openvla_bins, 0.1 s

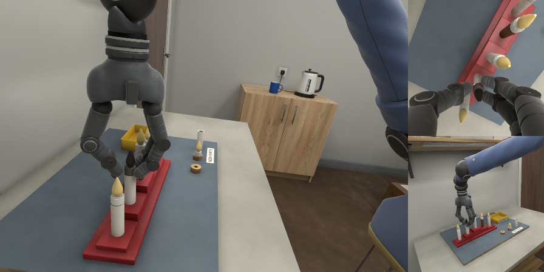R -132 50 416, -12 92 37, 91 -5 41, 13, tips 0 -18 175, 15 18 177, -15 19 177. Camera 1198, 12 -92 -38

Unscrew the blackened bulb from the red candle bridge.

129 128 129 123 167 143 22 128 128 128 128 128 128 128 128 128
